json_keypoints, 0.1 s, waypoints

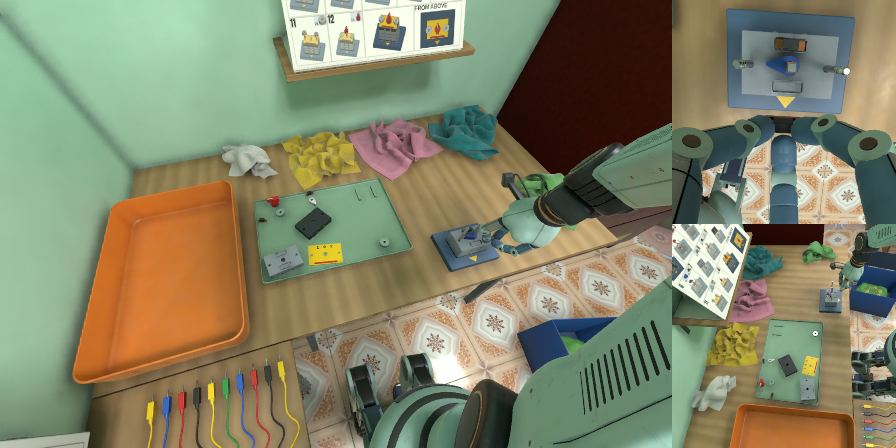R 283 -206 124, 22 3 -98, -35 -93 -10, 7, tips 0 -16 147, 12 7 146, -4 2 145. Base. Camera 47 197 633, 55 -10 -83, -18 -98 0
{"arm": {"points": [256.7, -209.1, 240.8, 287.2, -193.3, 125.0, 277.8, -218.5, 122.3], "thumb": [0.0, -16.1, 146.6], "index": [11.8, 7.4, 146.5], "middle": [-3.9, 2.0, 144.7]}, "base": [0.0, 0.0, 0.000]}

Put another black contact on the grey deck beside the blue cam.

{"arm": {"points": [260.4, -212.0, 213.6, 289.6, -200.1, 97.4, 281.5, -218.2, 95.2], "thumb": [0.0, -14.1, 145.7], "index": [9.3, 3.1, 144.5], "middle": [-4.5, 2.9, 145.6]}, "base": [0.0, 0.3, 0.000]}
